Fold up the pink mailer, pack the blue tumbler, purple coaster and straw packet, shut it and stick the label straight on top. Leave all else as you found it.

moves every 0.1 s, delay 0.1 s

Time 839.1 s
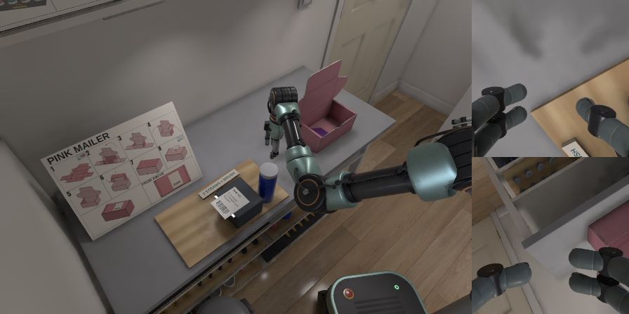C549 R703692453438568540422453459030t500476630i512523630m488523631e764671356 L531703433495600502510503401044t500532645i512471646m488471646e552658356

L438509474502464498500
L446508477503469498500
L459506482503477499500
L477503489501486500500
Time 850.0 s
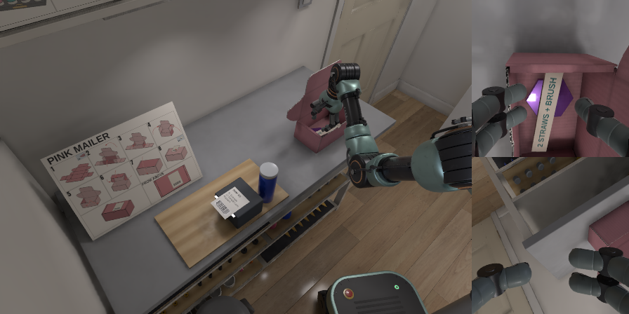C549 R703693454438568540422453459030t500476630i512523630m488523631e764671356 L580695459488597520432478570057t500538646i512464647m488464647e595673372

L476498447527467503500
L475500445529467503500
L474500444530468503500
L474501444529469502500
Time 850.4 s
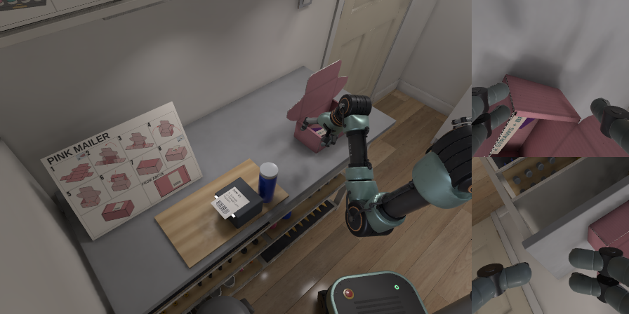C549 R703692453438568540422453459030t500476630i512523630m488523631e764671356 L571693441472586542413459527075t500546646i512454647m488455647e589680345

L475501446529471501500
L475501446529472500500
L477501447528475499500
L479500450526478499500
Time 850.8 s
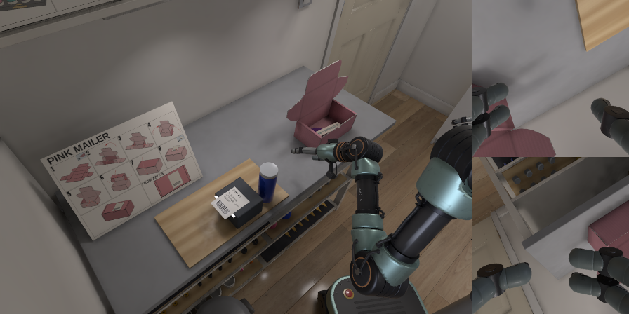C549 R703692453438568540422453459030t500476630i512523630m488523631e763671356 L559693416447562558415459466075t500547646i512454647m488454647e580669301

L479501451526480499500
L480500453526482499500
L480500455526483499500
L482500458525485499500
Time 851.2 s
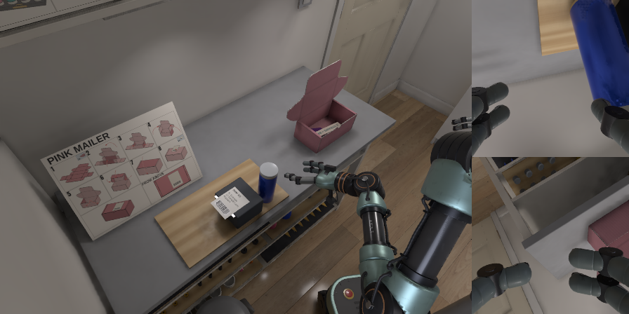C549 R703692453438568540422453459030t500476630i512523630m488523631e763671356 L550693397432541561428480434075t500547646i512454647m488454647e576654283

L485499464522488499500
L490499476514492500500
L495499489507496500500
hold
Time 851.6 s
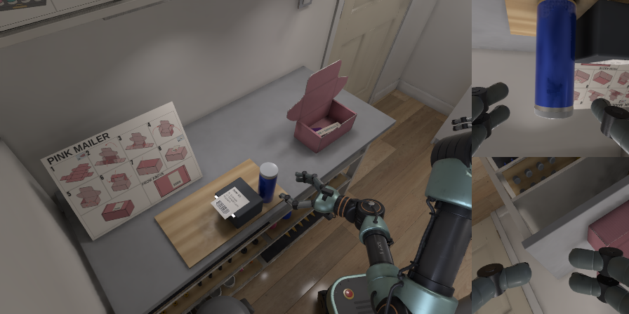C549 R703692453438568541422453459030t500476630i512523630m488523631e763671356 L544693384424526559439499421075t500547646i512454647m488454647e577647277

L500499500
hold
L493502504
L482505512
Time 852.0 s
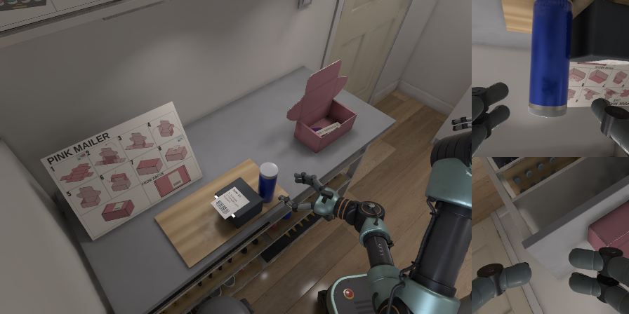C549 R703692453438568540422453459030t500476630i512523630m488523631e763671356 L544693384423526559439500421075t500547646i512454647m488454647e575648278

L475508519
L473509520
L476508517
L481505514
